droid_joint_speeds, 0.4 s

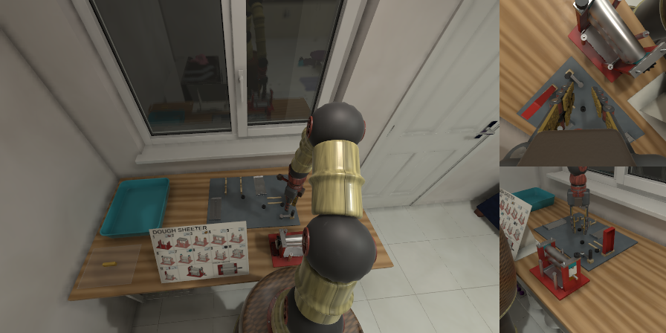R joints 34 19 36 100 -1 25 121, 438 -278 194, -1 0 -100, -43 90 0, 38. Torso joints 379. Base. Camera 48 151 1089, 60 -31 -74, -46 -89 0

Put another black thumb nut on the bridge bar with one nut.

[-0.36, 0.49, -0.04, -0.48, -0.02, 0.02, -0.72, 0.71, 0.000, 0.000, 0.000, 0.000]
